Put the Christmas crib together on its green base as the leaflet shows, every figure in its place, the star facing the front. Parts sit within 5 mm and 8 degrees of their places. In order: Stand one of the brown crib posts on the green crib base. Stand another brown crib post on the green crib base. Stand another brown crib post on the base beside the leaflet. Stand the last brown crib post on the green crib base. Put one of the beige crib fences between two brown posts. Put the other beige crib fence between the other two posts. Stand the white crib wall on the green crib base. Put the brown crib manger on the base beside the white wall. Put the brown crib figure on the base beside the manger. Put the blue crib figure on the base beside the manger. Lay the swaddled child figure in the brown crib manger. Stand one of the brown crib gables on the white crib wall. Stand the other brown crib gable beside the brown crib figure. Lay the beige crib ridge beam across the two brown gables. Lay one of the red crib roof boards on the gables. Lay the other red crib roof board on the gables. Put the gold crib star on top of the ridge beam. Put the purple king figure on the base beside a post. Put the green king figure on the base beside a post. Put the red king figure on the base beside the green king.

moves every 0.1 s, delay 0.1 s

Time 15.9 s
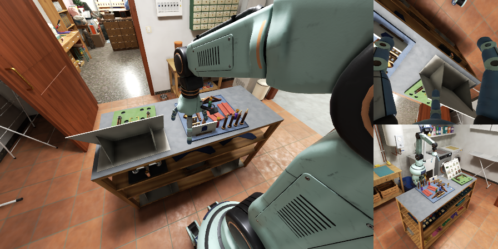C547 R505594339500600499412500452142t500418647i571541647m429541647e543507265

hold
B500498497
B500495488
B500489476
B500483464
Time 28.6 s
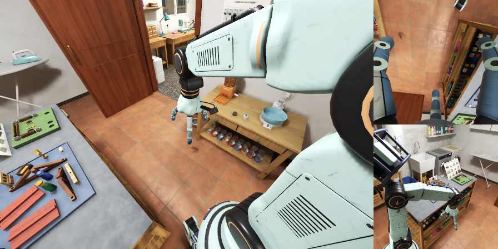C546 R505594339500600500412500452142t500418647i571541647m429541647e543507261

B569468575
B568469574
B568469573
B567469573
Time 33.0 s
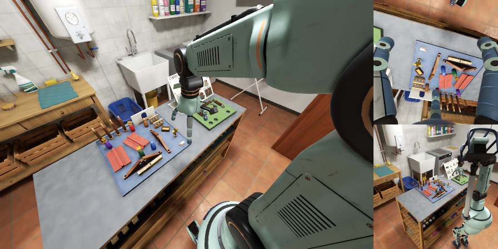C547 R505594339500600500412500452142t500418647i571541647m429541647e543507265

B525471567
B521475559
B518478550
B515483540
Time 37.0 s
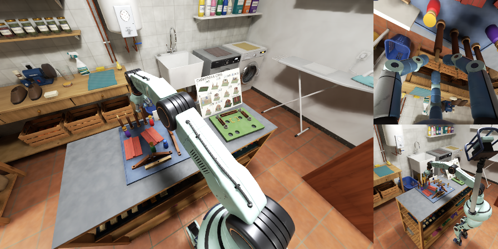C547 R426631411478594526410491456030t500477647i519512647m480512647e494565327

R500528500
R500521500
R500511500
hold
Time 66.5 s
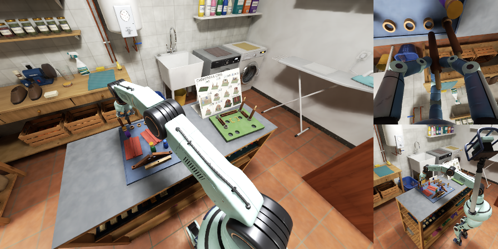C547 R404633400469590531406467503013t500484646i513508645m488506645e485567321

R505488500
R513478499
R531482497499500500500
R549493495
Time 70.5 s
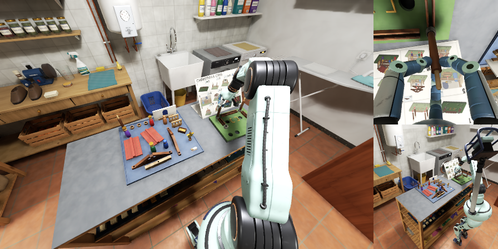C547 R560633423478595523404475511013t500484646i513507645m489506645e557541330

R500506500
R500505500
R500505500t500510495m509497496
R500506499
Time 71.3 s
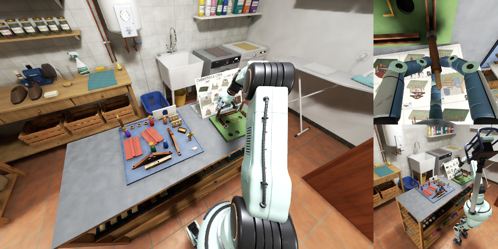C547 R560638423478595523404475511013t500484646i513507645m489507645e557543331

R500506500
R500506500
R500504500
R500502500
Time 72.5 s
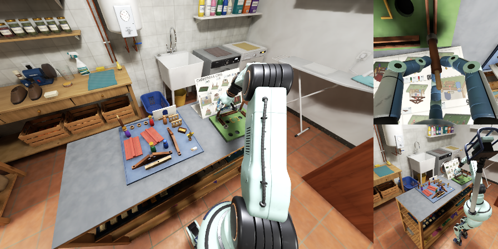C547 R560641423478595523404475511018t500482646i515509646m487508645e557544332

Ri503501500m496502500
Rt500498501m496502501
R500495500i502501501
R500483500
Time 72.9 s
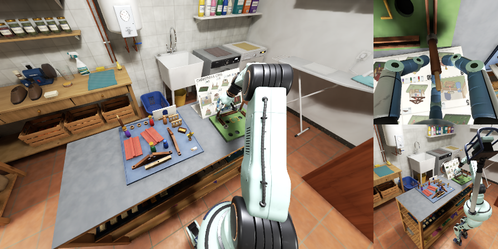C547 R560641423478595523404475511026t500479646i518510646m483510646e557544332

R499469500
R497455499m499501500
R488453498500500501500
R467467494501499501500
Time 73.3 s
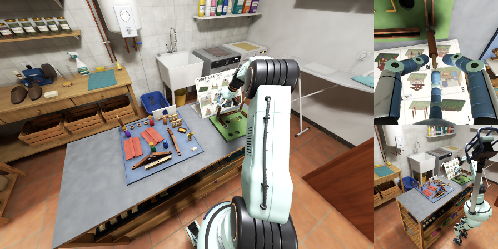C547 R560628423478595523404475511029t500477647i520511647m481511646e556539329

R448484491501499501500
R440495490501499502500
R438500490
R439502490501499502500
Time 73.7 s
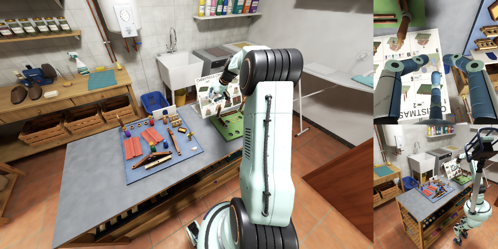C547 R544619420476594524404473510030t500477647i520511647m480512646e548532322

R439502489501499502500
R440502489501499502500
R440501490501499502500
R439502490501499502500
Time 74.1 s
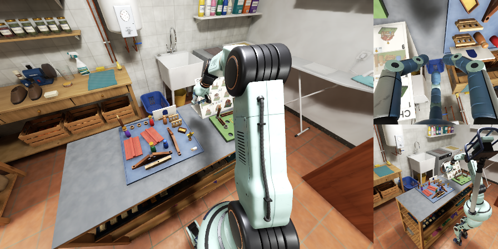C547 R513620415474593526405471508030t500477647i520511647m480512646e537529319

R439502490502500502500
R438502489502499502500
R438501489501499503500
R440502490501499503500
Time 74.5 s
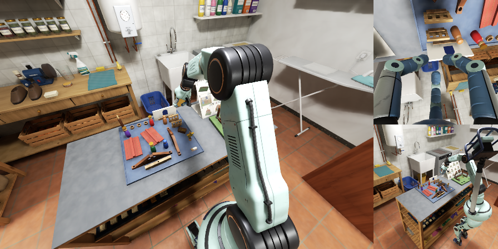C547 R489621411472592527405469507030t500477647i520511647m480512646e527530316

R440502490
R440502490501499502500
R439501489502499502500
R439502489502500502500
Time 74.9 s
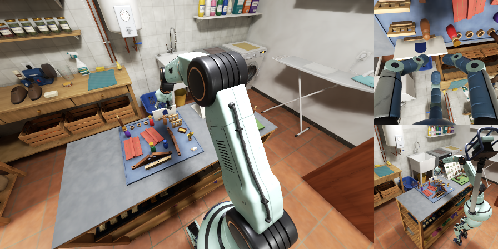C547 R459622406469591528406466505030t500477647i520511647m480512646e517534316

R440502490502500502500
R439502490501499502500
R439501489501499503500
R439502489502499503500
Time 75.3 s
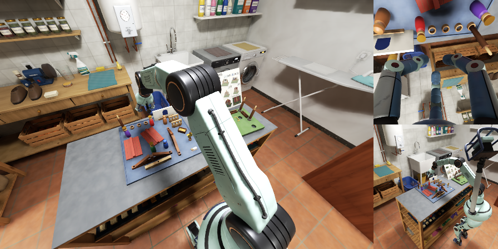C547 R432622401467589530407464504030t500477647i520511647m480512646e504541316

R440502490502499502500
R441502491502499502500
R446502491
R458501493501500502500
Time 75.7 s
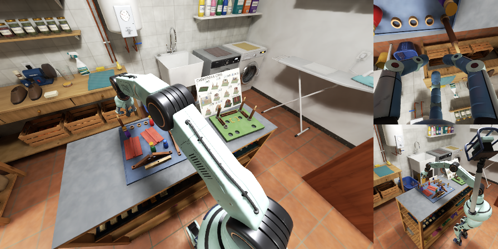C547 R406623396464588532408462502030t500477647i520511647m480512646e490555317

R471501495501500502500
R488500498
hold
R500499501
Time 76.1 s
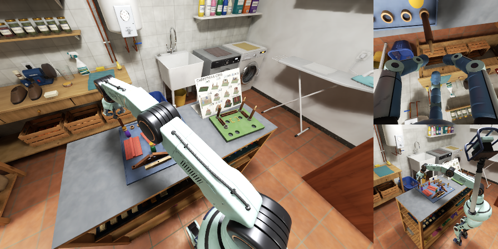C547 R393623394463587532408461502030t500477647i520511647m480512646e482568317

hold
hold
hold
R501511500
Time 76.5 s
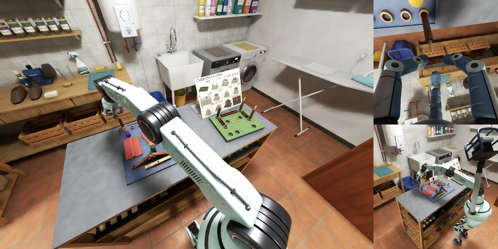C547 R393623394463587532408460501030t500477647i520511647m480512646e482568317

R501524501
R501531501
R500532500
R500528500
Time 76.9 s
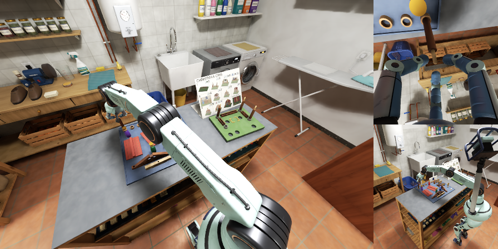C547 R393632394463587532408460501030t500477647i520511647m480512646e482569317

R500524500
R500513500
hold
hold
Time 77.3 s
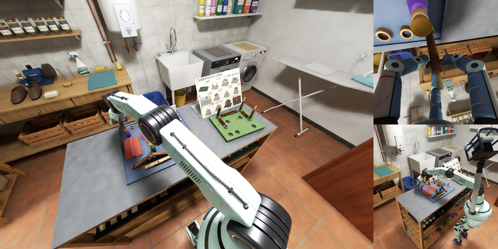C547 R393642394463587533408460502030t500477647i520511647m480512646e481572318

Rt500506500i495497500m504497500
Rm509495500
Rt500506500i495497500m506496501
Rt500505500i495497500m504497500
Rt500503498i497498498m502498498
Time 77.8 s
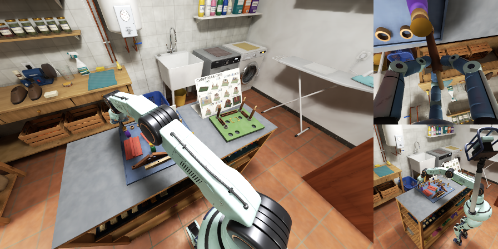C547 R393642394463587533408460501018t500483647i516509647m486508647e481572318

Rt500506497i492495495m508495495
Rt500510495i487492492m513493492
Rt500510495i487492493
R500499500
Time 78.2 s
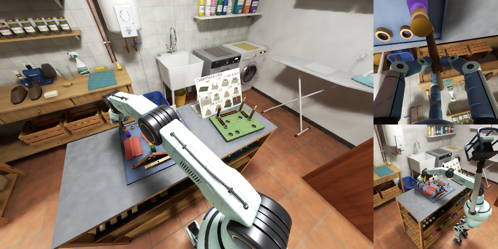C547 R393642394463587533408460502015t500485646i514508646m487507646e481572318

R500493500
R500485500i487492493
R500480500
R500480500t500506497i491494495m508497496
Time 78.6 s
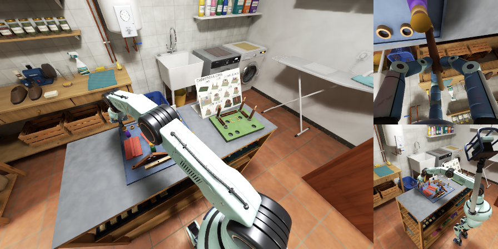C547 R393639394463587533408460501014t500485646i514508646m488507646e481570318

R500488500m506499498
hold
Rm506499498
hold
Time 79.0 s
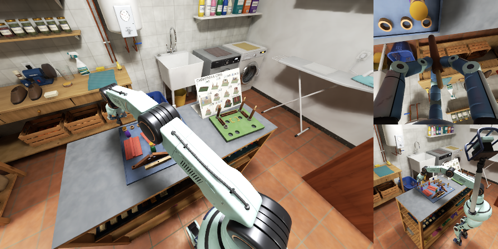C547 R393633394463587533408460501013t500486646i514509646m488506645e482569318

R502500500i490492494m507499496
R514499498
R528497497t500506497i489492494m508499497
R544496496499500499500t500507497i488492493m508498497
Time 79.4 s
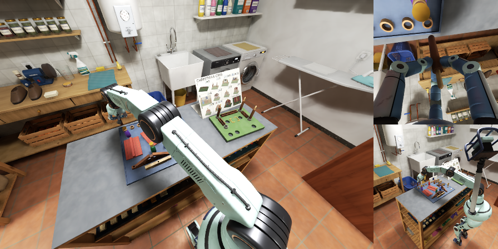C547 R396633394463587533408460501013t500486646i514508646m489506645e484565317

R555496495498500498500t500508496i487491492m509497496
R559495494497500498500i486490492m510497495
R561495494497501498500
R561496495497501497500
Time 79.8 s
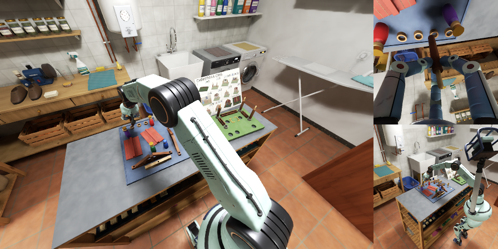C547 R417631392464588531408461502013t500486645i514508646m489506645e497545314

R561496495
R560496495497500498500
R562495494497501497500
R561495495497501497500
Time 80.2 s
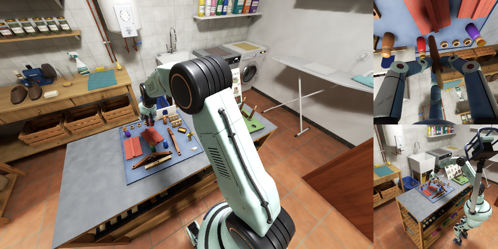C547 R444629390466590529407463504013t500486645i514508646m489506645e511532310

R560496495m509498496
R560496497497500498500
R560496499497500497500
R560496501498501497500
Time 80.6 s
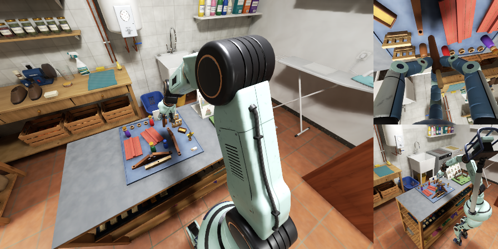C547 R471627387468591526406466506013t500486645i514508646m489506645e523523306

R561495502498501498500
R561495504497501498500
R560496506497500497500
R561496508498500497500
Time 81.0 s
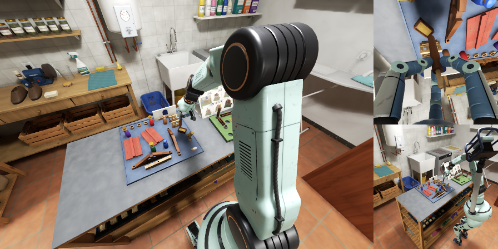C547 R497625388471593524406468508013t500486645i514508646m489506645e533519303

R559496508498501498500
R561496509498501498500
R561496509498501498500i486490491m509499496
R561496508498501497500
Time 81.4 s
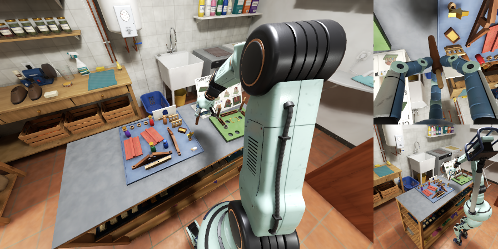C547 R520624391473594521405470509013t500486645i514508646m489506645e541519304

R559495508498500497500
R560496508498500498500
R560498509498501498500
R555504508498501498500
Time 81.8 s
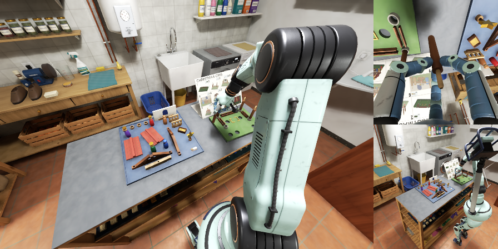C547 R551621395475595519404473510013t500486645i514508646m489507645e550521308

R548511507498501498500t501508496m508499497
R531519504
R512523502
R501516500
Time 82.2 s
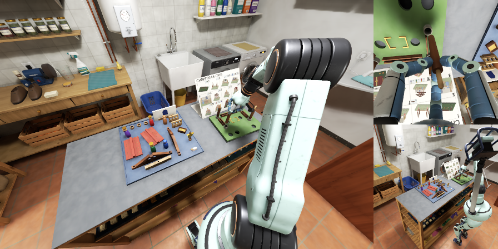C547 R570625397477596516404475512013t500486645i514508646m489507645e558527315

hold
R500500500500500499500
hold
hold
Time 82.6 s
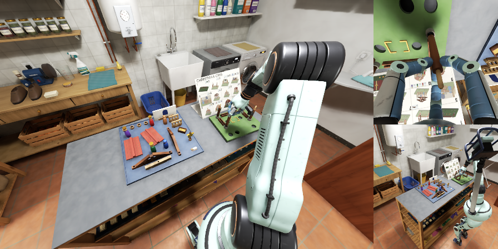C547 R571630398478596516404476512013t500486645i514508646m489507645e559528316

hold
R500502500
R500505500
R500506501499500500500
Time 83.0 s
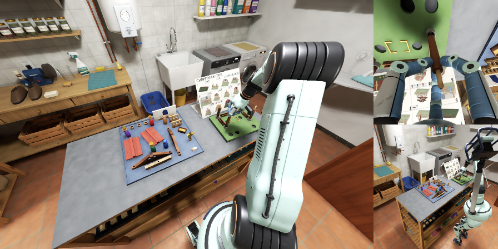C547 R571631398478596516404476512013t500486645i514508646m489507645e559528316

R500506501
R500506500
R500505499t501508496i485490490m507499497
R500505500
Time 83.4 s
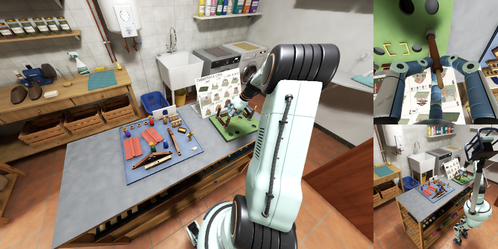C547 R571633398478596515404476512013t500486645i514508646m489507645e559529318

R500506500
R500506500
R500505500
R500505500
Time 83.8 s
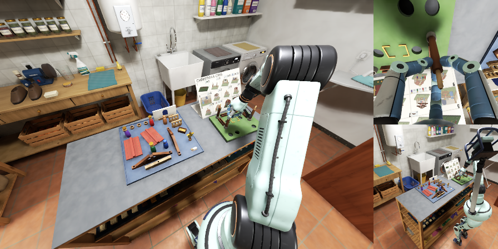C547 R571636398478596515404476512013t500486645i514508646m489507645e560530319

R500506500
R500506500
R500506500
R500505500
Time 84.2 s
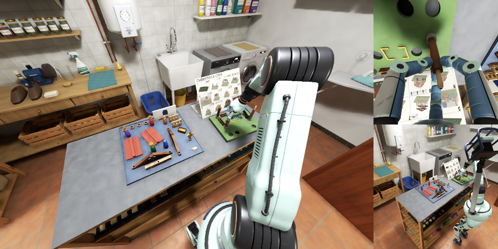C547 R571638398478596515404476512013t500486645i514508646m489507645e560531320

R500505500
R500506500
R500505500
Rt501508497m506499498
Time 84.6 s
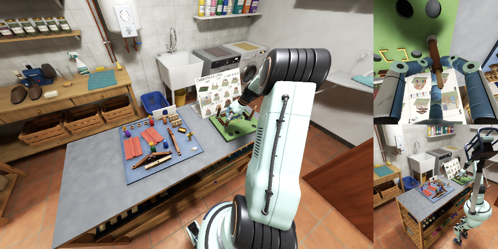C547 R571641398478596515404476512013t500486645i514508646m489507645e560532321

Rt501508497
R500500499t501508497
Rt501508496
Rt501504498i491494496m504500499
